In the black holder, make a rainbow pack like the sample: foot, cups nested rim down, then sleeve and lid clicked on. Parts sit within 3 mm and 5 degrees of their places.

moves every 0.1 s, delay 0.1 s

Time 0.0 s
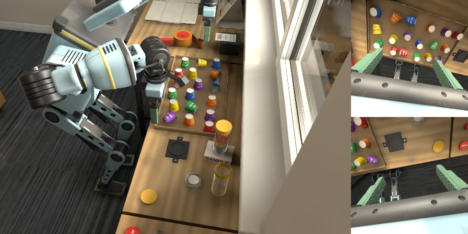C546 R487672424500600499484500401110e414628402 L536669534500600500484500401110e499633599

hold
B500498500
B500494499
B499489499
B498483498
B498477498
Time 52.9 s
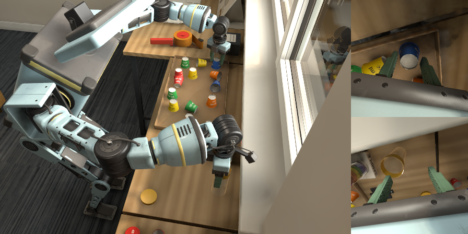C546 R535707385500600500481500402079e460664373 L558740577500600500578499437042e484675598

hold
hold
hold
hold
L500500500500500500497
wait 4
L500492501
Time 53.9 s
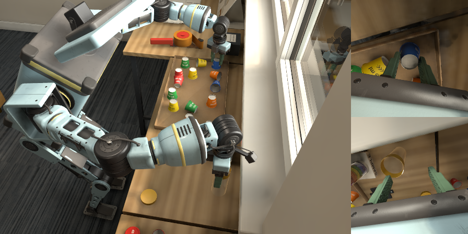C546 R535707385500600500481500402079e460664373 L558740577500600500578499437039e484675598

L500483500
L499471497500502500500e500485500
L496465491500504501500
L491468477500510500500
L486478463500517500500
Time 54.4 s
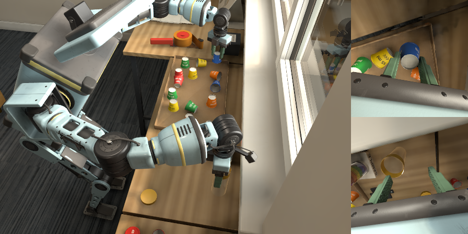C546 R535707385500600500481500402079e460664373 L556726572500600500573500431039e483669599

L481486452500523500500
L478493444500527501500e504493492
L477495440500528501500e508494488
L477495439500529500500e511493483
L476496440500529500500
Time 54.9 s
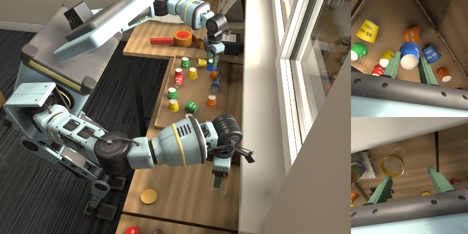C546 R535707385500600500481500402079e460664373 L544721543500600500532500405039e486665594

L476496440500528501500
L477495439499528501500
L477496440499528500500e515493469
L476496440499528500500
L476495440500529500500
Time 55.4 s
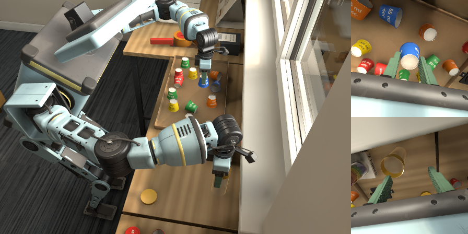C546 R535707385500600500481500402079e460664373 L533719514500600500485500401039e492663583

L476496440500529501500
L477496440500528500500e512497454
L477496440499528500500e509495452
L477495440499528500500e506496450
L476495440500528500500e503498448
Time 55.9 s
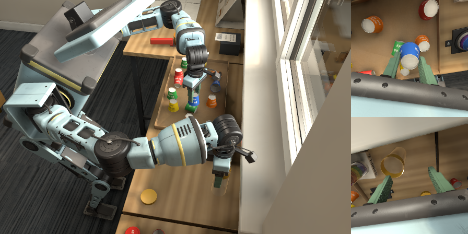C546 R535707385500600500481500402079e460664373 L518717479500600500433500426039e499661554

L477495440500528500500e500500445
L477495440499529500500e496499443
L477497441499528501500
L479501448500524500500
L483506458500520500500
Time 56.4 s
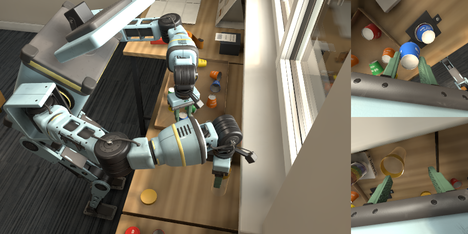C546 R535707385500600500481500402079e460664373 L506715448499600501405500468039e497662524

L489510473499513500500
L495510487499507500500
L499506496
L500502499
hold
